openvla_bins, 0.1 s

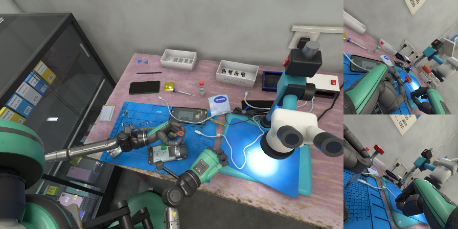R 158 146 648, 61 6 79, 46 -84 -29, 0, tips 13 40 124, 22 48 125, 4 50 125, -12 51 122, -28 53 109. L 48 88 662, 89 40 -24, -46 79 -40, 0, tips 19 -37 106, 19 -53 107, 6 -46 62, -10 -43 56, -22 -42 51. Camera 694, -15 -52 -84

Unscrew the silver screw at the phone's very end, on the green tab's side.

128 128 128 128 128 128 1 128 128 128 128 128 128 128 128 128 128 128 128 128 128 128 128 128 128 127 122 119 2 128 128 128 128 128 128 128 128 128 128 128 128 128 128 128
